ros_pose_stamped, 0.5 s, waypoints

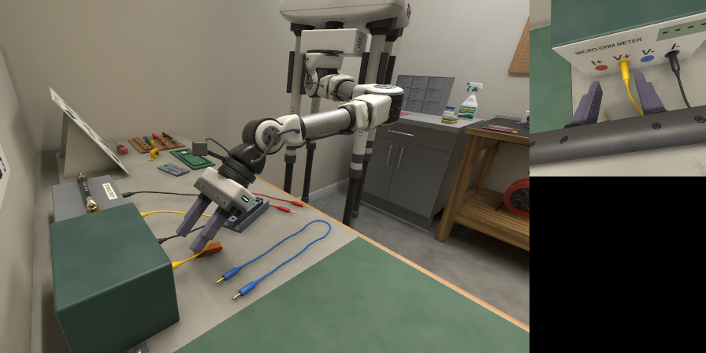R 971 43 91, 67 -23 -70, -33 -94 -1, 46. Base. Camera 1231 335 372, -80 -45 -40, -51 86 3
pose: {position: {x: 0.9715, y: 0.0431, z: 0.0907}, orientation: {x: 0.909, y: -0.156, z: 0.381, w: 0.062}}
gripper: {position: 0.0457}
base: {forward: 0.0000, left: 0.0000, turn_left: 0.000}

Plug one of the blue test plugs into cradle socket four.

pose: {position: {x: 0.9015, y: 0.1077, z: 0.1013}, orientation: {x: 0.912, y: -0.118, z: 0.389, w: 0.049}}
base: {forward: 0.0001, left: -0.0001, turn_left: 0.000}
